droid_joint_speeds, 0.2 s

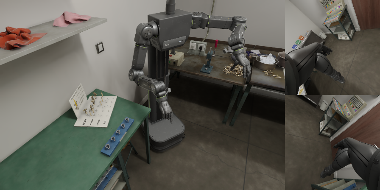R joints 1 20 0 107 17 -70 7, 490 -282 136, 0 0 -100, 100 0 0, 60, tips 13 -10 103, 13 87 104, 5 38 67, -9 33 63, -18 32 63. L joints 80 61 -87 118 50 -69 65, 524 221 316, 0 0 -100, -100 0 0, 81, tips 13 10 103, 18 -89 104, 3 -90 105, -11 -90 102, -24 -88 86. Torso joints 930. Base. Camera 1047 -675 880, -71 30 -64, 44 90 -6

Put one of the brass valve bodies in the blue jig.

[0.00, 0.00, 0.00, 0.00, 0.00, 0.00, 0.00, 0.25, 0.000, 0.000, 0.000, 0.000, 0.000, 0.000, 0.001, -0.005, -0.015, 0.002, -0.006, 0.003, 0.003, -0.006, -0.003, 0.00, 0.00, 0.00, 0.00, 0.00, 0.00, 0.00, 0.00, 0.000, 0.000, 0.000, 0.000, 0.000, 0.000, 0.000, 0.000, 0.000, 0.000, 0.000, 0.000, 0.000, 0.000, 0.000, 0.000, 0.000, 0.000, 0.00]
